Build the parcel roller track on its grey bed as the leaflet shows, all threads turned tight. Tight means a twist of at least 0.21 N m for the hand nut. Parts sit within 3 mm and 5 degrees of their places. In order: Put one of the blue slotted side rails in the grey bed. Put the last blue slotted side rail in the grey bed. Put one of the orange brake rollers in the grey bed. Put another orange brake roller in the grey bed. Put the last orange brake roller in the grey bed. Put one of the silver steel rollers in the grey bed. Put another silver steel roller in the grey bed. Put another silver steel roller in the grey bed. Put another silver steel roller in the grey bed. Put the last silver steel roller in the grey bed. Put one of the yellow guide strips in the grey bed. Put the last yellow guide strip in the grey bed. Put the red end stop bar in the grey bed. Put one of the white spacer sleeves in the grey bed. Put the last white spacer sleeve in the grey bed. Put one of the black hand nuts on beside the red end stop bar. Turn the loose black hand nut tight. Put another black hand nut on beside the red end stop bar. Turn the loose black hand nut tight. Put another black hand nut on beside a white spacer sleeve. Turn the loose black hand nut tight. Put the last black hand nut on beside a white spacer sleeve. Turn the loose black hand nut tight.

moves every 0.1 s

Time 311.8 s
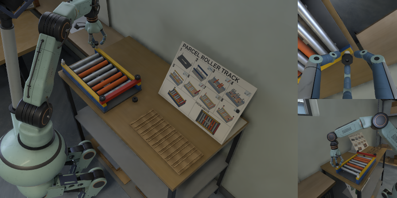C547 R428750584500600499526501597040t500472646i525514646m476514646e407668503

R499500501500440500500
R499500501500440500500
R499500501500441500500
R499500501500441500500
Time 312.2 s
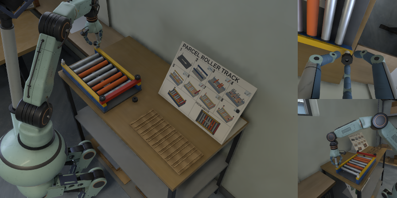C547 R428750585500600499441501580040t500472646i525514646m476514646e406669503

R499500500500441500500
R499500499500441500500
R498500499500441500500
R498500499500440500500
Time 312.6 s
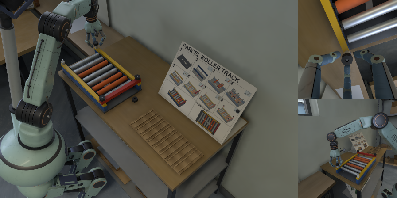C547 R427750584501600499400501504040t500472646i525514646m476514646e406668503

R499500499500441500500
R500499499500442500500
R500499499500443500500
R499500499500447500500
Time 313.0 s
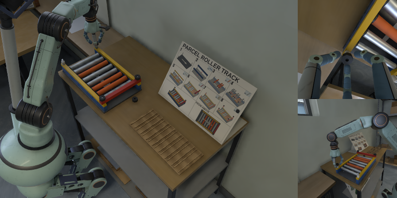C547 R427750584502600499433500425040t500472646i525514646m476514646e406668502

R499500499501467500500
R500500500
hold
hold
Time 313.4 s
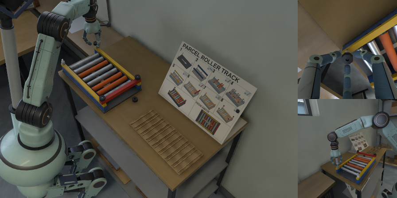C547 R427750584502600500458501409040t500472646i525514646m476514646e406667502

R500500500499502500500t500512500i490495500m509495500
R500500500499508500500
R500500501500528500500t500508500i490495500m509495500
R500501501500548500500t500502497i496498497m502499498
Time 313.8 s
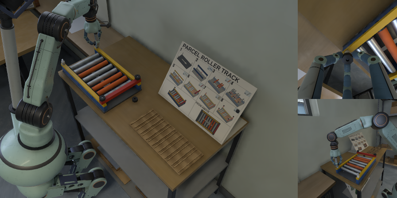C547 R427750584502600499441500419025t500479648i519511648m484509646e406668502

R500501501500558500500t500507495i489494493m506496495
R500501501500560500500t500513492i483491489m512492491
R501499501500560500500m512493493
R501499501500559500500i485492491m510493494
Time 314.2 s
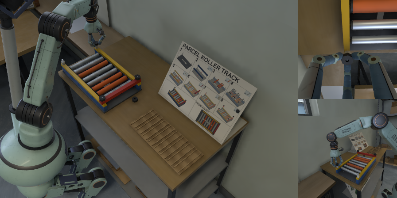C547 R428750584501600498400501494023t500479645i518510646m485509644e406668503

R501499500500559500500
R501498500500559500500t500512495
R501498500500559500500i486491492
R501498500500560500500
